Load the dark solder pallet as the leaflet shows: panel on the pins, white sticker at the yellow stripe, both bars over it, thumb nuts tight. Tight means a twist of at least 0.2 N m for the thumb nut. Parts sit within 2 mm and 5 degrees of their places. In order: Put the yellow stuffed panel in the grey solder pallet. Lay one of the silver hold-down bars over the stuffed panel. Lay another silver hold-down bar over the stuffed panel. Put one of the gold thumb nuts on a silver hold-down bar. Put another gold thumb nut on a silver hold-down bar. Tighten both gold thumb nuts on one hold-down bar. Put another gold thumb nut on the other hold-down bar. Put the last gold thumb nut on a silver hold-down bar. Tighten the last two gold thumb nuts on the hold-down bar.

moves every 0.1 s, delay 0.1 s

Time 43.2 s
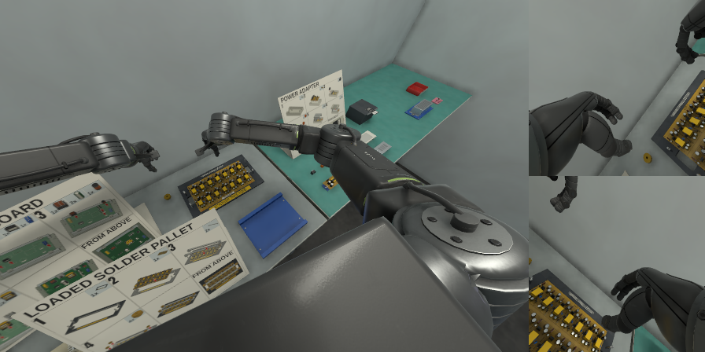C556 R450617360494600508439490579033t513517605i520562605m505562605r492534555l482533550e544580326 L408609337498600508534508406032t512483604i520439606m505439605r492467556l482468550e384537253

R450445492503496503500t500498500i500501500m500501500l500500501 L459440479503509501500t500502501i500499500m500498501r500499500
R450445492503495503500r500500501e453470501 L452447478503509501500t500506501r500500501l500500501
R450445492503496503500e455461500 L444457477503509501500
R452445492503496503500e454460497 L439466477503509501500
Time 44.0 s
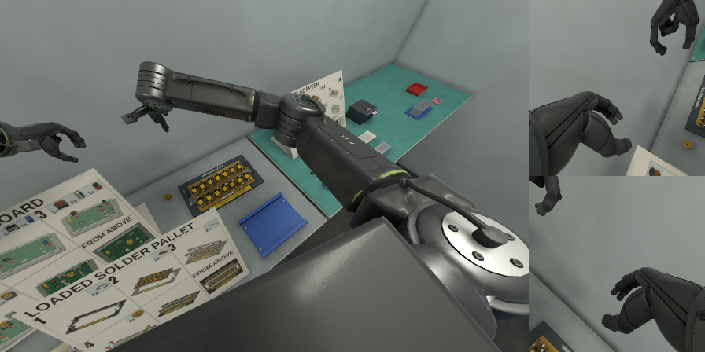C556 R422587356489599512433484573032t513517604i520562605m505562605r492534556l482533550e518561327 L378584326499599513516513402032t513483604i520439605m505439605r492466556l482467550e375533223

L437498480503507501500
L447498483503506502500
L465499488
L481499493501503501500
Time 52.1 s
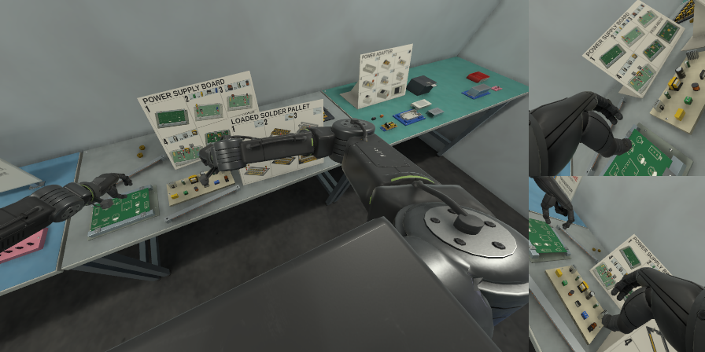C556 R456616339488598513433482572032t513517604i520562605m505562605r492534556l482533550e554577329 L378634327499598518506518402032t513483604i520439605m505438605r492466556l482467550e376558231

hold
hold
hold
hold
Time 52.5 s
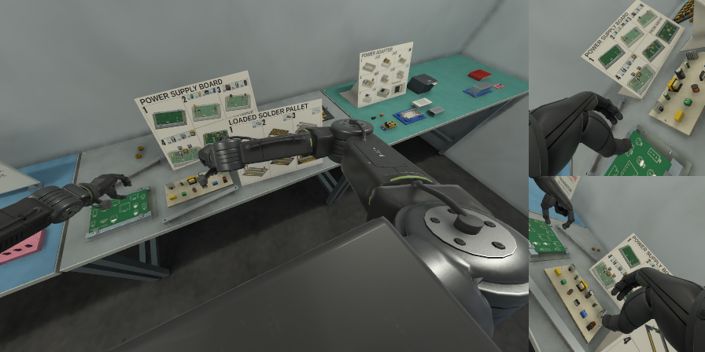C556 R455616338488598513433482572032t513517604i520562605m505562605r492534556l482533550e551577327 L377634325499598518506518402032t513483604i520439605m505438605r492466556l482467550e374558229

R502499500
hold
hold
hold
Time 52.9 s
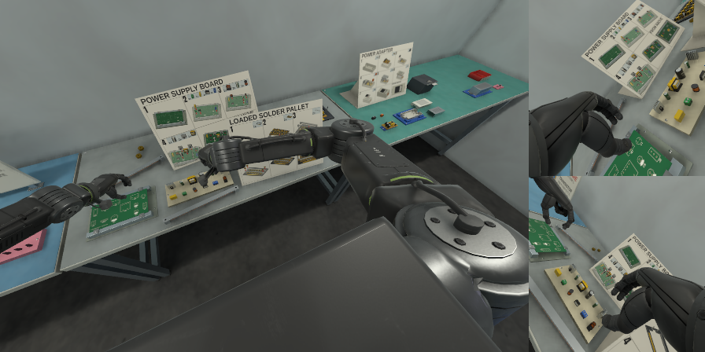C556 R455616338488598513433482572032t513517604i520562605m505562605r492534556l482533550e551577327 L377634326499598518506518402032t513483604i520439605m505438605r492466556l482467550e374558230

hold
R507514505501503496500 L517502495498495500500
R513530511501507493500 L532506491495489499500
R519548517501510489500 L545514485493483499500
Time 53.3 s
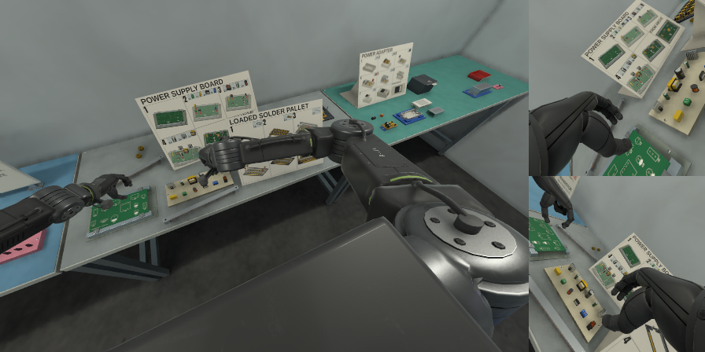C556 R455618339490599514433483572032t513517604i520562605m505562605r492534556l482533550e552577327 L379634325499599517507517402032t513483604i520439605m505438605r492466556l482467550e374559229

R522558519501512486500e491517493 L547521481493480499500
R522564519501513485500e486519492 L543531477493478499500
R519566517501514484500e480520491 L537539475493478498500
R515566514501514485500e475522489 L529544474493478497500
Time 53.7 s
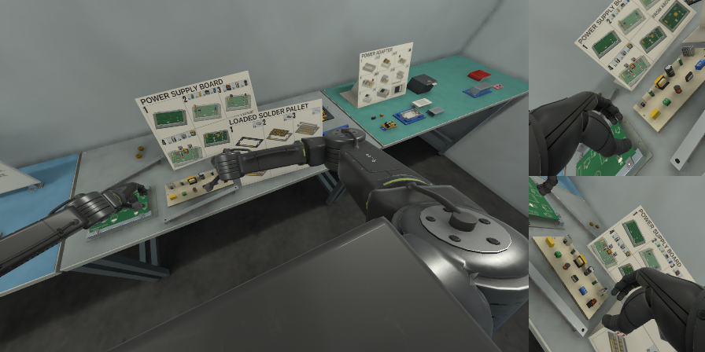C556 R462636344505599514441492580032t513517604i520562605m505562605r492534556l482533550e549582325 L393641319497600508528509404032t513483604i520439605m505438605r492466556l482467550e375566229

R511561510500512486500 L523543475493480497500
R507545505500509490500 L514533481495486498500
R504527502 L509520488497492499500
hold
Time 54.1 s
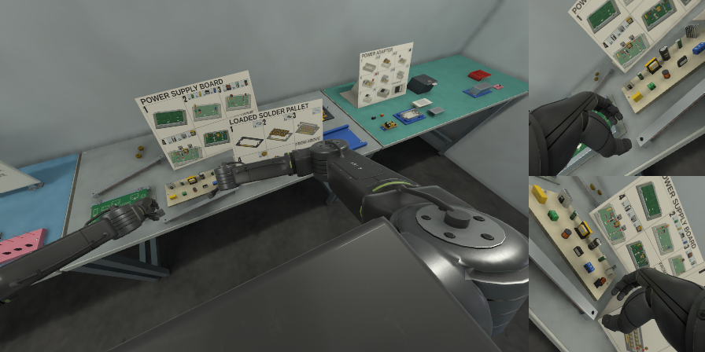C556 R465652348520597513450499587032t513517604i520562605m505562605r492534556l482533550e542588322 L399653312499600502546502411032t513483604i520439605m505438605r492466556l482467550e378575231

L503503497499498500500
hold
hold
hold
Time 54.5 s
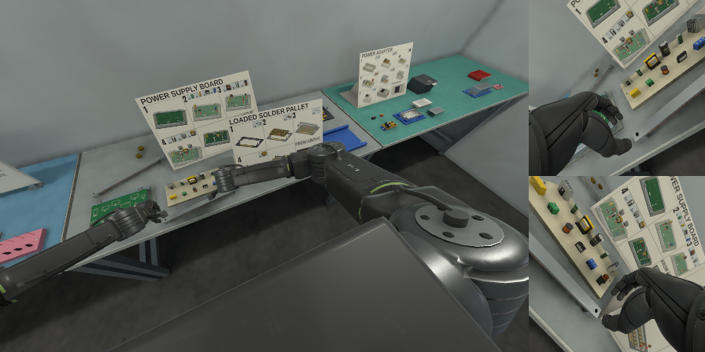C556 R466655348522597513452500588032t513517604i520562605m505562605r492534556l482533550e540590321 L400655311500600500549500413032t513483604i520439605m505438605r492466556l482467550e379576231

hold
hold
hold
L500499499
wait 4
R501512499 L505511501
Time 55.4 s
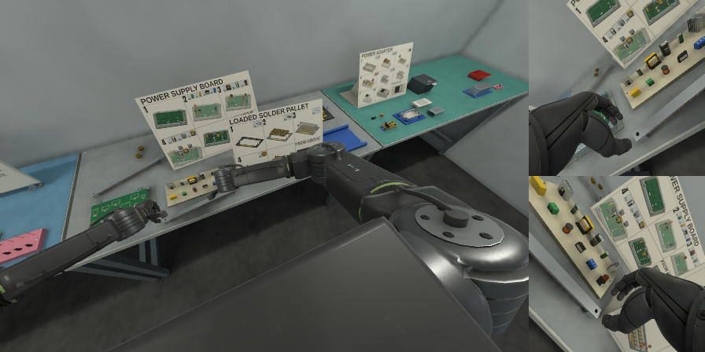C556 R466655348522597513452500588032t513517604i520562605m505562605r492534556l482533550e541590321 L400655311500600500549500413032t513483604i520439605m505438605r492466556l482467550e379576231

R501524499 L508522503e508511512
R502531499 L509529503
R503530500 L506529503
R504526501 L504526501
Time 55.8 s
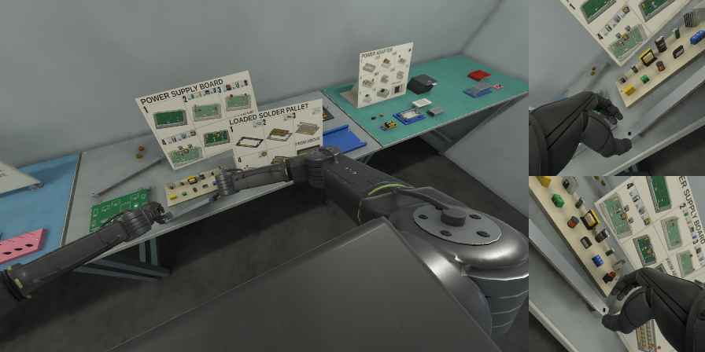C556 R466662348522597512452500588032t513517604i520562605m505562605r492534556l482533550e539592319 L401661312500600500549500413032t513483604i520439605m505438605r492466556l482467550e380579233

R504522501 L503522500
R504515500 L502515499
hold
hold
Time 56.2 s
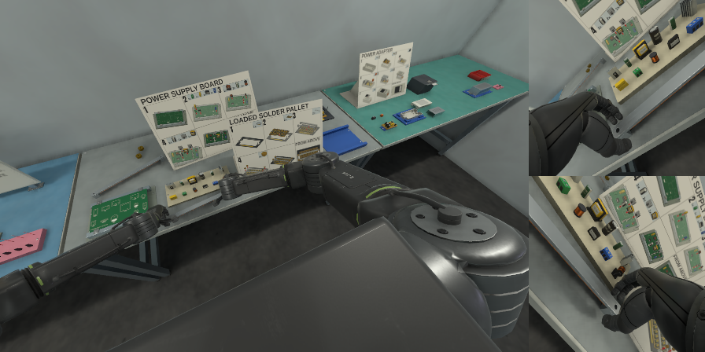C556 R467669348522597512452500588032t513517604i520562605m505562605r492534556l482533550e538595317 L402668312500600500549500413032t513483604i520439605m505438605r492466556l482467550e383583235

Rt500503500i500498500m500498500 Lt500496500i500503500m500503500
Rt500505500i500496500m500496500 Lt500494500i500505500m500505500
Ri500496500m500496500 Li500505500m500506500
Rt500504500i500496500m500496500 Lt500495500i500505500m500506500
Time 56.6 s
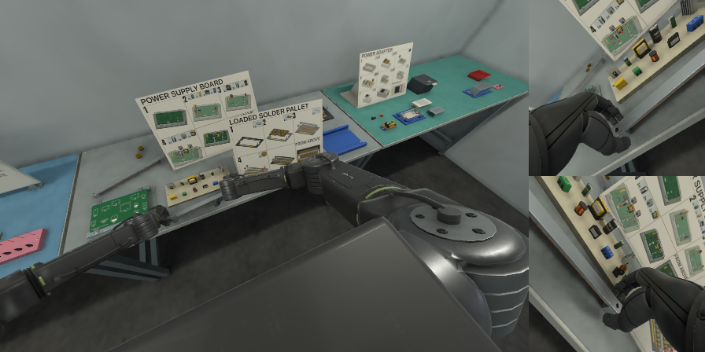C556 R467669348522597513452500588026t513520604i520559605m505559605r492534556l482533550e538596317 L402669312500600500549500413024t513479605i520442605m505442606r492466556l482467550e383584235

Rt500504500i500496500m500496500 Lt500496500i500505500m500506500
Ri500496500m500496500 Lt500496500i500505500m500506500
Rt500503500i500496500m500496500 Lt500496500i500506500m500501500
Rt499503500i500495500m500496500 Lt500499499i500501499m500502499
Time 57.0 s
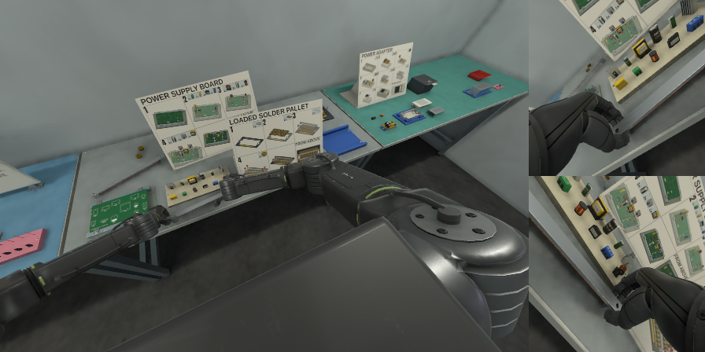C556 R467669348522597513452500588018t513524604i520555605m505555605r492534556l482533550e538596317 L402669312500600500549500413016t513476605i520447606m506447606r492466556l482467550e383584235

Rt499504500i500495500m500495500 Lt501488496i499505498m499507497r500500499l500500499
Rt500505499i500498499m500498499 Lt502477491i498510496m499512495r500500497l500500498
Rt502516495i499494498m500494497r500500498l500500498 Lt503471487i498514495m499515493
Rt503526488i498489495m500489494 Ll501500498
Rt503528487i498487495m499487494r500500497l501500498 Lr500500498l501500498
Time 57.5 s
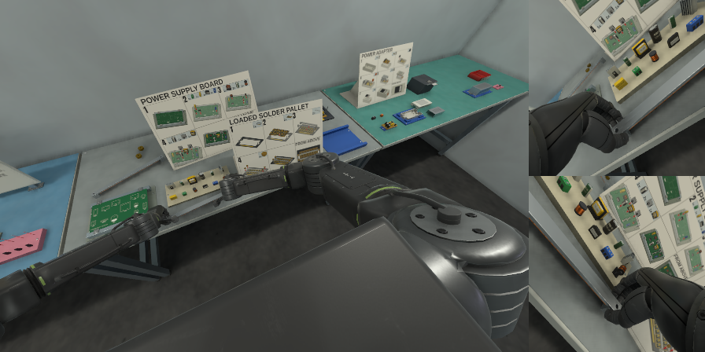C556 R467669348522597513452500588014t513526605i520552605m505552605r492534555l482533550e538596317 L402669312500600500549500413012t513474604i519449605m505449605r492466553l482467549e383584235

Rt503528487i498485494m499486493l501500498 Lr500500498
Rt503527488r500500498 Li498514494r500500498l500500498
Rr500500498l500500498
Rr500500498l500500498 Lr500500498l500500498
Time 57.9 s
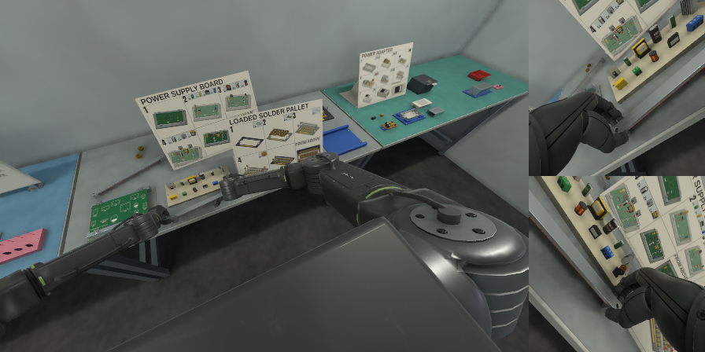C556 R467669348522597513452500588012t513527604i520552605m506552605r492534552l483533547e538596317 L402669312500600500549500413012t513473604i520449605m505449605r492467551l483467546e383584235

hold
Rr500500498l500500498
R501496499 L501496499r500499498l500499499
R501482499 L501482499
R501465500r500501498l500501499e506484512 L501465499
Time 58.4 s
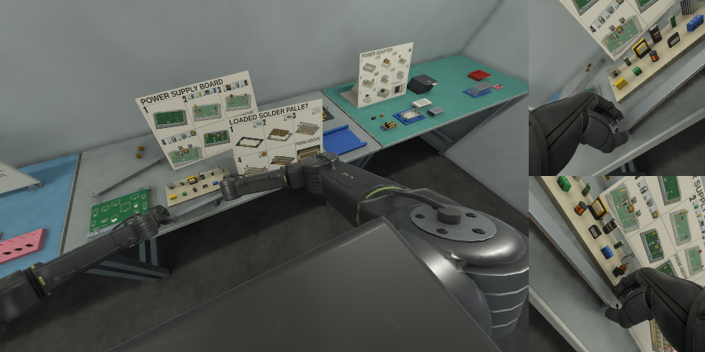C556 R467669348522597513452500588012t513527604i520552605m506552605r492533550l482533544e538596317 L402669312500600500549500413012t513473604i521449605m505449605r492466549l482467544e383583235

R501448501500499500500e510477517 L502447499
R502437504e512472519 L504436501500499500500e485469494
R508434512500498500500e518470519 L511434508t504473488r499499499l500499499e489471502
R515436521500498500500t504527488r499501499l500501499e523468518 L518435516500498500500e495475513
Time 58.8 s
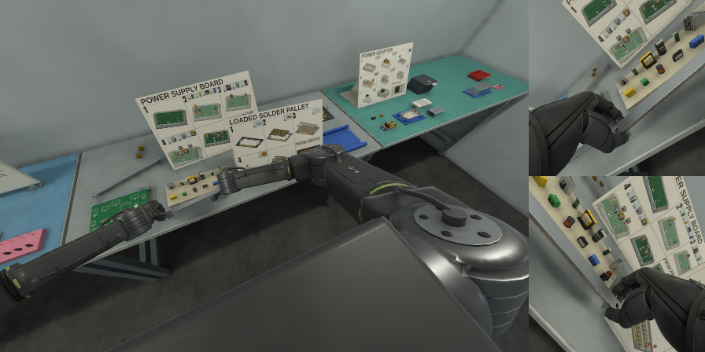C556 R467659348522597513452499588012t513527604i520552605m506552605r492534548l482534544e542590321 L402659312499600500549501413012t513473604i521449605m505449605r492466548l482466544e380577233

R522439529500498500500e527465517 L525439525e501481524
R526442534500498500500e528457518 L530441530500498500500e505483531
R528443537501498500500e528456515 L532443533e509484536
R529444537501498500500e528458512 L532444533501498500500e512482539
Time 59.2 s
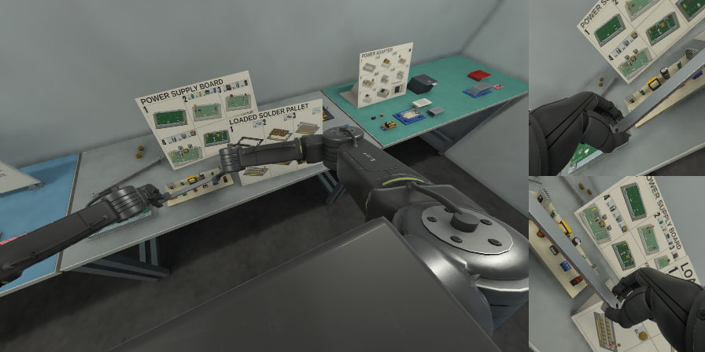C556 R472637356521597514450499586012t513527604i520552605m506552605r491535547l482535543e549580327 L408637319499600501551501414012t513473604i521449605m505449605r491465547l482465543e379570238

R529444537500498500500 L532444533501498500500e513472542
R529444537500498500500 L532444532501498501500e516459546
R528443537500498500500 L532443532500498501500e520448548
R528444538501498500500e514481502 L532443532500498501500e524440545
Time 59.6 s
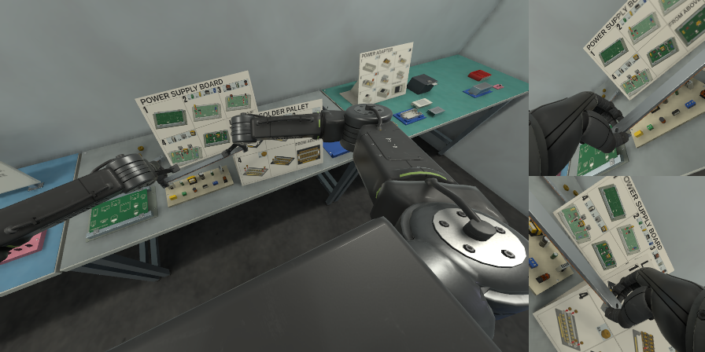C556 R479623366521597515448498585012t513527604i520552605m506552605r491535547l482535543e558567329 L416622327499600501552501415012t513473604i521449605m505449605r491465547l482465543e382563250

R528444537501498500500e519474500 L532443533500498500500e529437542
R528444537501498501500e517472499 L531443532501498500500e534434537
R528444537501498501500 L531444532501498500500e539434533
R527445535500498501500 L530445531501498501500e543436528
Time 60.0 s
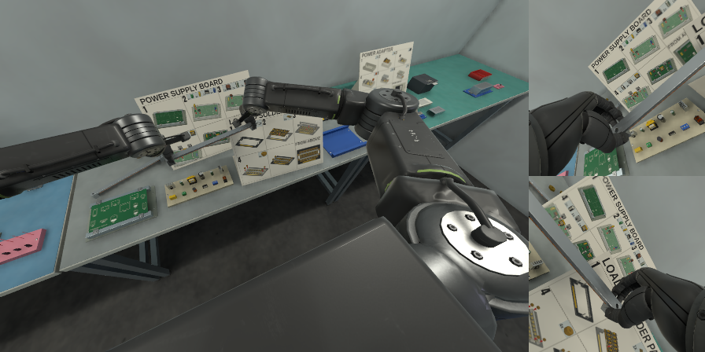C556 R488606378521597515446498584012t513527604i520552605m506552605r491535547l482535543e565559329 L426605338499600501554501416012t513473604i521449605m505449605r491465547l482465543e390544263

R525450532500498500500 L527450529501498501500e544444523
R521457527500498500500 L523456524501498500500e539456517
R514471518 L516470516
R507483509 L508482508
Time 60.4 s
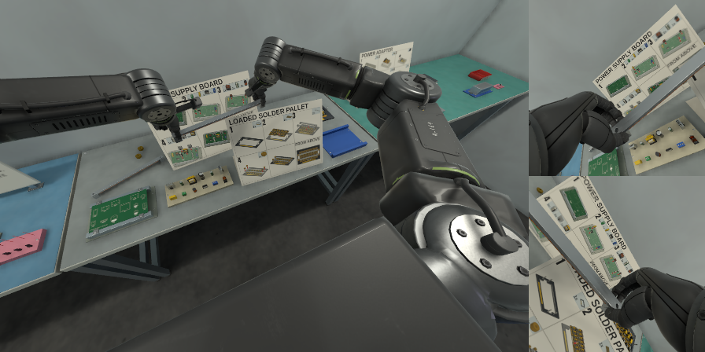C556 R497588391520597516444498583012t513527604i520552605m506552605r491535547l482535543e568552329 L435588349498600501556502417012t513473604i521449605m505449605r491465547l482465543e402526270

R502492502
Li496515494r500499500
hold
hold
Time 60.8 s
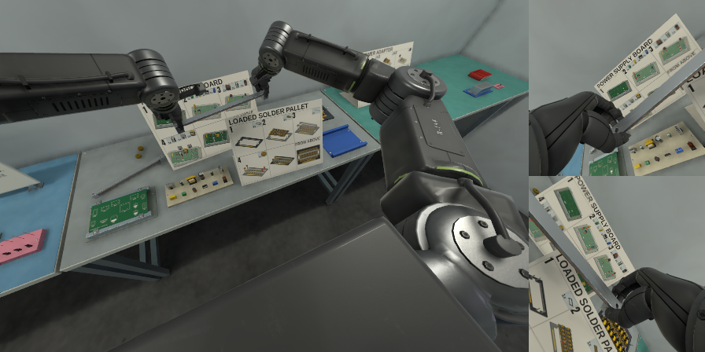C556 R499584393520597516443498582012t514527604i520552605m506552605r491535547l482535543e568550329 L438583351498600502557502418012t513473604i520449605m505449605r491465547l482465543e406522271

hold
hold
L499500497
R498499498 L498500497
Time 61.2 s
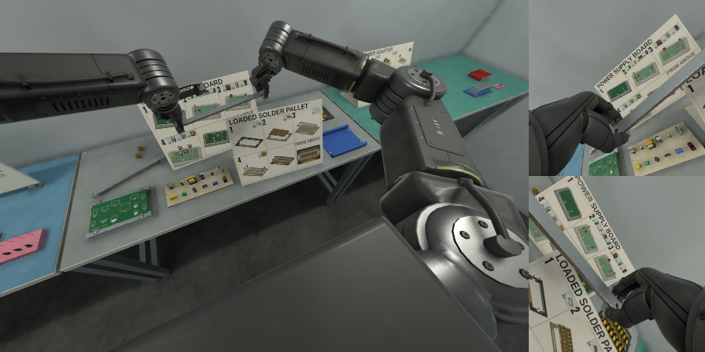C556 R499584393520597516443498582012t514527604i520552605m506552605r491535547l482535543e568550329 L438583351498600502556502418012t512473604i518449605m505449605r491464547l482465543e405522271

hold
Rt504528487r500501500
hold
hold
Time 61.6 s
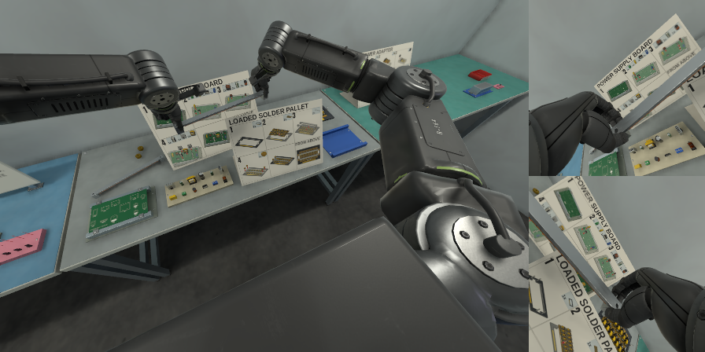C556 R498584393520597516443498582012t514527604i520552605m506552605r491536547l482535543e568550329 L437584351499600502556502418012t512473604i518449605m505449605r491464547l482465543e405522271

hold
R500499498 B502497499
B507492498
B512485496
B517479494
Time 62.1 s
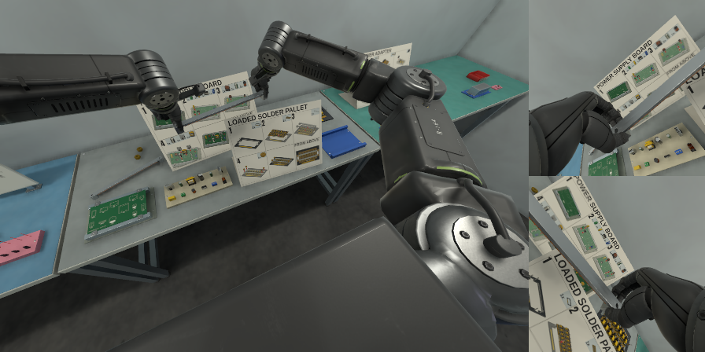C556 R498584394520597517443497582012t514527604i520552605m506552605r491536547l482535543e568550329 L437583351499600502557503418012t512473604i518449605m505449605r491464547l482465543e405522272

B522473492
B527467491
L502499499500499501500 B531462490
L501499499 B535457489
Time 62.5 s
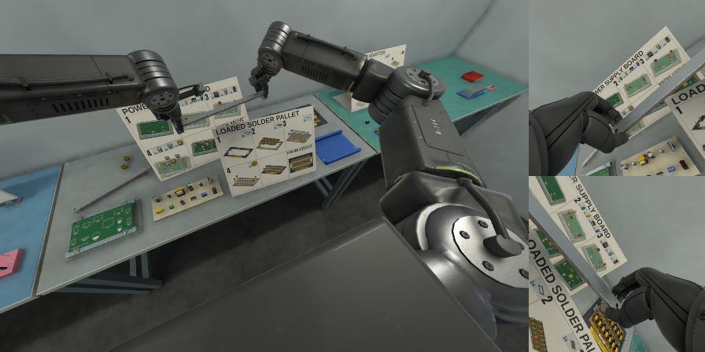C556 R498584394520597516443498582012t514527604i520552605m506552605r491536547l482535543e568550330 L437584351499600502556502418012t512473604i518449605m505449605r491464547l482465543e406523272

B538453487
B541450486
R502500500 B543447485
B545444485
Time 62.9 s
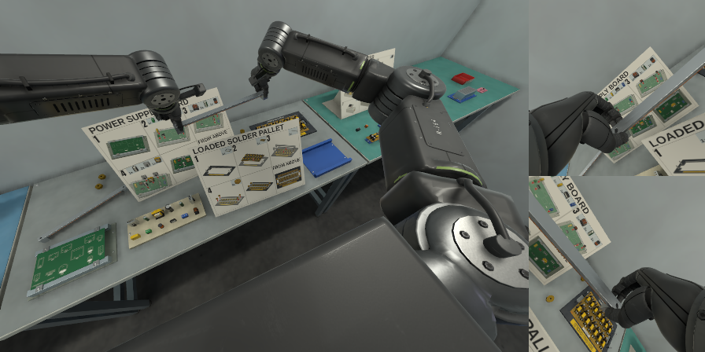C556 R498584393520597516443498582012t514527604i520552605m506552605r491536547l482535543e568550329 L437584351498600502557503418012t512473604i518449605m505449605r491464547l482465543e406522272

B547442484
L501499498500500500500 B548441484
B548440484
L500499498 B547440484
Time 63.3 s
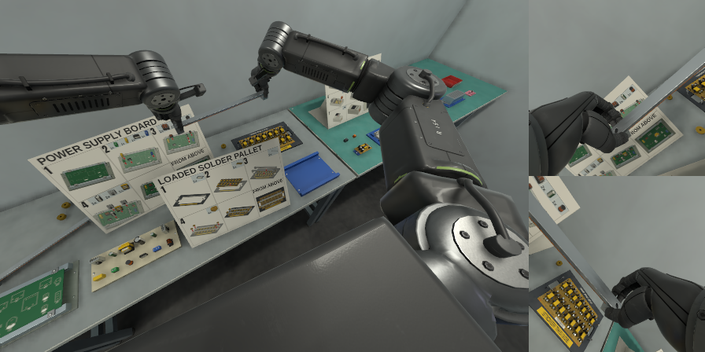C556 R498584393520597516443498582012t514527604i521552605m506552605r491536547l482535543e566550326 L437584351498600502557503418012t512473604i518449605m505449605r491464547l482465543e404522267

B547442484
B545444485
B543446485
B541449486
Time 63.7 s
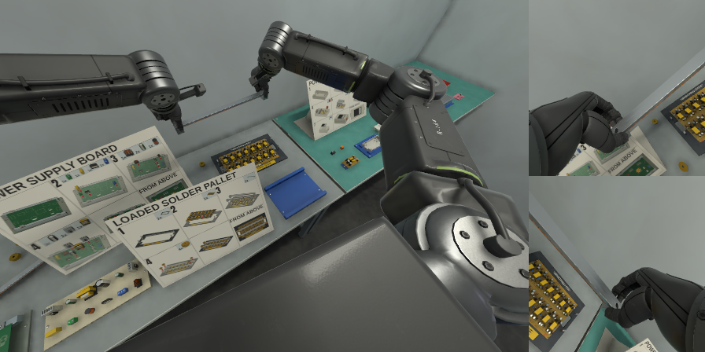C556 R498584393519597516443498582012t514527604i521552605m506552605r491536547l482535543e566550325 L437584350498600502557503418012t512473604i518449605m505449605r491464547l482465543e403522267

B539453487
B535457488
B531462489
B526467491
